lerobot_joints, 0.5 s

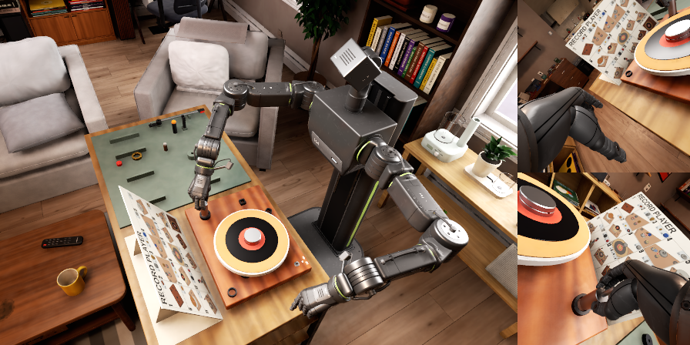R joints 94 26 -97 79 88 -48 10, 620 -23 116, 0 0 -100, 70 71 0, 19, tips 13 23 104, 20 54 105, 5 54 105, -8 35 47, -18 36 43. L joints 96 83 -88 90 100 -63 -15, 515 460 177, -1 0 -100, -94 35 0, 53, tips 13 6 105, 13 -84 105, 5 -37 62, -8 -33 55, -18 -33 50. Torso joints 643. Base. Camera 853 689 1067, -37 -58 -73, -88 48 6
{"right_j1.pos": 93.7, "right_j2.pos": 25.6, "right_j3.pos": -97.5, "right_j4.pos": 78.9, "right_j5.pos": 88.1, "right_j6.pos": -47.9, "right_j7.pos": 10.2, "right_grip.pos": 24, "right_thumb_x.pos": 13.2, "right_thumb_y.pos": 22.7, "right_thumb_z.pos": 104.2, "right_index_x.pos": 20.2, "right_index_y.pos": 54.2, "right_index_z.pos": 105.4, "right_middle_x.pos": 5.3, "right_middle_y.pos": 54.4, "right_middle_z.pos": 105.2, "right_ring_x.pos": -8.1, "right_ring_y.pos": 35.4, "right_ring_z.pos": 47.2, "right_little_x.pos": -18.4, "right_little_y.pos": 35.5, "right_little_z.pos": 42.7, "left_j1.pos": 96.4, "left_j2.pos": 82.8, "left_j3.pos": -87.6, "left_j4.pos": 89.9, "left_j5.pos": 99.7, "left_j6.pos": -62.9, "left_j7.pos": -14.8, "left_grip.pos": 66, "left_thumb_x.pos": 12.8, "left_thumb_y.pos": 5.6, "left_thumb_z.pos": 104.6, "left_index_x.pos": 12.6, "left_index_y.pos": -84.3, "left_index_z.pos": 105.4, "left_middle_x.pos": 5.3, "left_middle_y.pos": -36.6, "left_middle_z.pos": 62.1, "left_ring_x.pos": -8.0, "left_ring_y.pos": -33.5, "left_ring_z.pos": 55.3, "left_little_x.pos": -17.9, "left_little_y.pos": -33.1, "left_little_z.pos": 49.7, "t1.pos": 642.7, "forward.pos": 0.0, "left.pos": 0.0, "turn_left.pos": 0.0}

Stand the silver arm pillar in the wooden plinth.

{"right_j1.pos": 93.0, "right_j2.pos": 25.6, "right_j3.pos": -97.7, "right_j4.pos": 78.8, "right_j5.pos": 87.5, "right_j6.pos": -47.3, "right_j7.pos": 10.4, "right_grip.pos": 6, "right_thumb_x.pos": 13.9, "right_thumb_y.pos": 37.3, "right_thumb_z.pos": 100.2, "right_index_x.pos": 18.9, "right_index_y.pos": 46.3, "right_index_z.pos": 103.2, "right_middle_x.pos": 5.1, "right_middle_y.pos": 47.5, "right_middle_z.pos": 102.7, "right_ring_x.pos": -8.2, "right_ring_y.pos": 34.6, "right_ring_z.pos": 47.8, "right_little_x.pos": -18.2, "right_little_y.pos": 35.6, "right_little_z.pos": 42.7, "left_j1.pos": 96.4, "left_j2.pos": 82.9, "left_j3.pos": -87.6, "left_j4.pos": 89.9, "left_j5.pos": 99.7, "left_j6.pos": -62.9, "left_j7.pos": -14.8, "left_grip.pos": 66, "left_thumb_x.pos": 13.0, "left_thumb_y.pos": 5.7, "left_thumb_z.pos": 104.6, "left_index_x.pos": 12.0, "left_index_y.pos": -84.2, "left_index_z.pos": 105.3, "left_middle_x.pos": 5.3, "left_middle_y.pos": -36.6, "left_middle_z.pos": 62.1, "left_ring_x.pos": -8.1, "left_ring_y.pos": -33.5, "left_ring_z.pos": 55.4, "left_little_x.pos": -17.3, "left_little_y.pos": -33.3, "left_little_z.pos": 49.3, "t1.pos": 642.7, "forward.pos": 0.1, "left.pos": 0.0, "turn_left.pos": 0.0}
